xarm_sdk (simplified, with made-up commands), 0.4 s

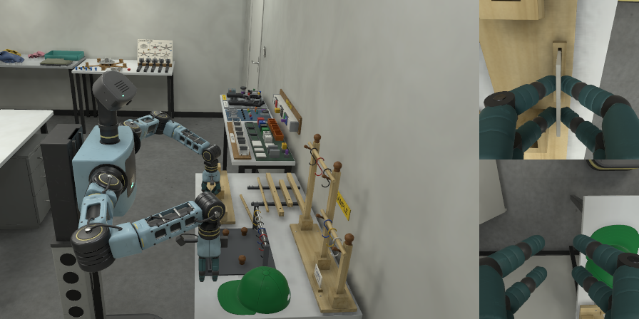R 388 -402 260, 0 0 -100, 0 100 0, 26, tips 19 -21 131, 19 21 131, -19 21 131, -19 -21 131. L 419 362 90, 1 9 -100, -100 -2 -1, 0, tips 19 6 130, 19 -8 131, -19 -8 131, -19 7 130. Base. Camera 356 -1352 1060, 10 90 -42, 99 -9 5
right.set_servo_cartesian([388.1, -402.4, 260.2, 180.0, -0.1, -179.9])
right.set_gripper_position(198)
right.move_thumb(18.6, -21.1, 130.9)
right.move_index(18.6, 21.2, 131.4)
right.move_middle(-18.6, 21.2, 131.4)
right.move_ring(-18.6, -20.9, 131.1)
left.set_servo_cartesian([419.0, 362.2, 90.2, -179.6, 4.9, -88.9])
left.set_gripper_position(0)
left.move_thumb(18.6, 6.5, 130.3)
left.move_index(18.6, -7.8, 130.7)
left.move_middle(-18.6, -7.6, 130.6)
left.move_ring(-18.6, 6.8, 130.5)
base.move(0.0, 0.0, 0.0)

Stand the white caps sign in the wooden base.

right.set_servo_cartesian([388.1, -402.5, 260.1, 179.9, -0.1, -179.9])
right.set_gripper_position(197)
right.move_thumb(18.6, -21.1, 130.2)
right.move_index(18.6, 21.5, 131.4)
right.move_middle(-18.6, 21.5, 131.4)
right.move_ring(-18.6, -21.5, 131.4)
left.set_servo_cartesian([418.9, 359.9, 83.1, -179.4, 4.3, -88.9])
left.move_thumb(18.6, -7.1, 123.5)
left.move_index(18.6, 13.2, 119.3)
left.move_middle(-18.6, 13.1, 119.3)
left.move_ring(-18.6, -12.9, 119.8)
